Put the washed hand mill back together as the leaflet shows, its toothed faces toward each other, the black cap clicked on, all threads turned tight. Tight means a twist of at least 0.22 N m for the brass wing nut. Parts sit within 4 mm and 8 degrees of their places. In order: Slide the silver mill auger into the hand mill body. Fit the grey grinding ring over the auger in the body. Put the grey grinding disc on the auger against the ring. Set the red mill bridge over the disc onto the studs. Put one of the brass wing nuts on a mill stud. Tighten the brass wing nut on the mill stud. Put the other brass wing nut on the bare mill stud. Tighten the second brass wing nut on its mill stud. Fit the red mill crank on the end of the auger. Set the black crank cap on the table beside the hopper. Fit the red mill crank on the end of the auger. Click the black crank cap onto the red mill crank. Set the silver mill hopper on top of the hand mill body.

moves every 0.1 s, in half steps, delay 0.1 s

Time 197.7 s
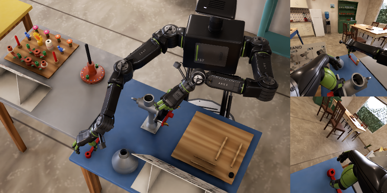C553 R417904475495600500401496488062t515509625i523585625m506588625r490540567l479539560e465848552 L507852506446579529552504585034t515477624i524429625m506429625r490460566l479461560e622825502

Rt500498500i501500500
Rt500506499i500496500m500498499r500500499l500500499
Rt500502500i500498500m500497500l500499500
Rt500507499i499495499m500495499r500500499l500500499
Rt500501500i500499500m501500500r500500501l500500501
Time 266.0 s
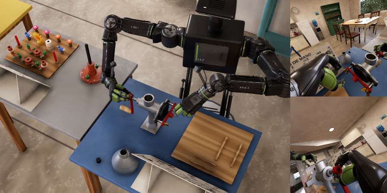C553 R470878535586505449458449425021t516528624i524562625m506565625r490543556l478542551e450844633 L530853495465592520573513567034t515478624i524429625m506429625r490460566l479461560e643822503

R511496498
R506496499
hold
hold
R504496501
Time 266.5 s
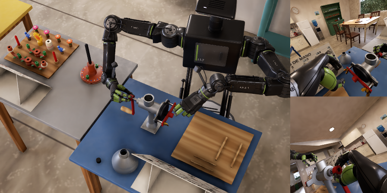C553 R471878535586506449458448425021t515528624i524562625m506565625r490543556l478542551e450844632 L530853495465592520573513567034t515478624i524429625m506429625r490460566l479461560e643822503

R508496499
R511496496
R513496494500500498500
R513496496
R511498498
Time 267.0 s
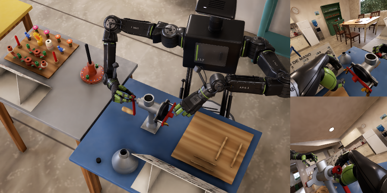C553 R473878533586505449458449425021t515528624i524562625m506565625r490543556l478542551e450844632 L530853495465592520573513567034t515478624i524429625m506429625r490460566l479461560e643822503

R506496499500500500500
hold
R502496502
hold
hold
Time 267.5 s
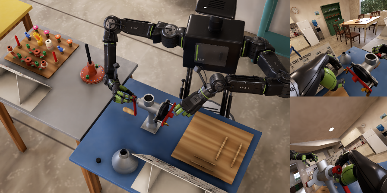C553 R474878533586505449458449425021t515528624i524562625m506565625r490543556l478542551e450844631 L530853495465592520573513567034t515478624i524429625m506429625r490460566l479461560e643822503

R506496499
R511496496
R518496493
R519496493
R517498495
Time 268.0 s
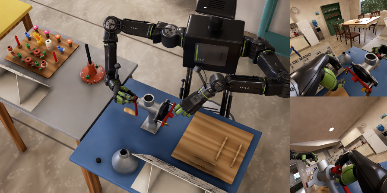C553 R476878532586505449458449425021t515528624i524562625m506565625r490543556l478542551e450844630 L530853495465592520573513567034t515478624i524429625m506429625r490460566l479461560e643822503

R513498496
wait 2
R506496499
hold
Rt502522493i498489496m500492497
Rt500508498i499496499m500497499
Rt500499500i500501500m500501500
Rt500497500i500503500m500503500
